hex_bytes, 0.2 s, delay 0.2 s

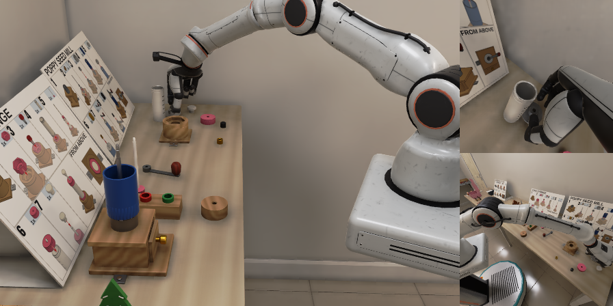R -180 579 1469, -18 98 -1, -23 -3 97, 21, tips 24 37 155, 24 97 157, 9 62 105, -14 57 94, -30 55 85. Base. Camera 606, 1 45 89, 100 -2 0

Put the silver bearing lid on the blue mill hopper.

7F7800824808801800E5D8068267F68087DB7EF8077FF7E98018067E37F88017E2800800800
